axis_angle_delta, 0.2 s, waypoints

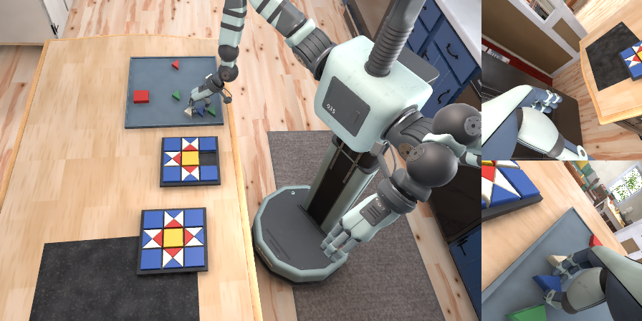R 364 -434 26, 1 0 -100, 86 -51 1, 18, tips 13 23 104, 20 54 105, 5 54 105, -8 34 54. L 472 279 415, 0 0 -100, -100 0 0, 81, tips 13 10 103, 18 -89 104, 3 -89 105, -11 -90 102. Base. Camera 820 349 1021, -38 -42 -82, -82 57 8

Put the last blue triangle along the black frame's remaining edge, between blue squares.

right position: 0.0 0.0 0.4; rotation: -0.03 -0.96 0.26 0.4; gripper: 0.3; thumb: 0.1 0.9 -0.2; index: -0.1 -0.6 -0.1; middle: 0.0 -0.5 -0.1; ring: 0.0 0.0 -0.1
left position: -0.1 -0.1 0.0; rotation: -0.84 0.35 0.42 0.3
base: 0.1 0.0 0.0
